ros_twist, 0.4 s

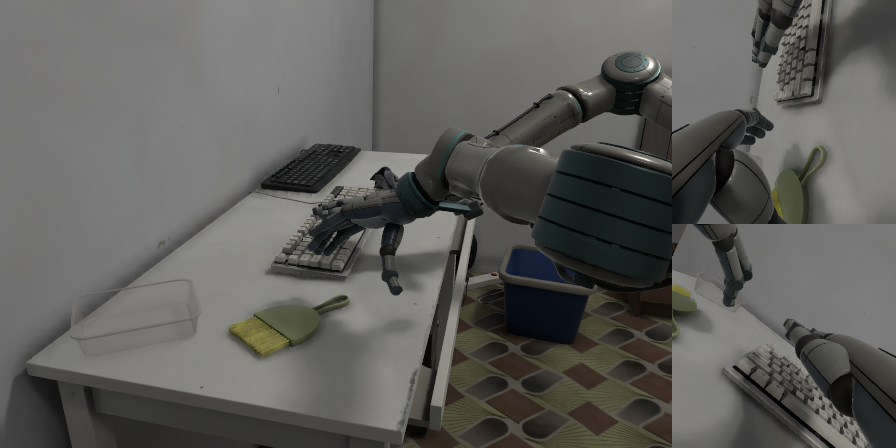R 664 -31 29, 37 28 -89, 82 36 45, 26, tips 55 104 74, 26 140 93, 4 149 97, -18 142 92, -40 121 80. L 604 133 65, 21 45 -87, -92 38 -2, 93, tips 15 31 110, 21 -121 107, 4 -124 110, -12 -123 108, -29 -116 87. Camera 281 815 434, 43 -83 -36, -89 -45 -1

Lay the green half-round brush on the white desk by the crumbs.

right_twist: {linear: {x: 0.000, y: 0.000, z: 0.000}, angular: {x: 0.00, y: 0.00, z: 0.00}}
right_gripper: {position: 0.026}
right_thumb: {thumb_x: 0.000, thumb_y: 0.000, thumb_z: 0.000}
right_index: {index_x: 0.000, index_y: 0.000, index_z: 0.000}
right_middle: {middle_x: 0.000, middle_y: 0.000, middle_z: 0.000}
right_ring: {ring_x: 0.000, ring_y: 0.000, ring_z: 0.000}
right_little: {little_x: 0.000, little_y: 0.000, little_z: 0.000}
left_twist: {linear: {x: 0.087, y: 0.096, z: 0.022}, angular: {x: -0.57, y: 0.28, z: 0.00}}
left_gripper: {position: 0.093}
left_thumb: {thumb_x: 0.000, thumb_y: -0.008, thumb_z: 0.004}
left_index: {index_x: 0.000, index_y: 0.010, index_z: 0.008}
left_middle: {middle_x: 0.000, middle_y: 0.015, middle_z: 0.011}
left_ring: {ring_x: 0.000, ring_y: 0.014, ring_z: 0.009}
left_little: {little_x: 0.002, little_y: 0.008, little_z: 0.006}
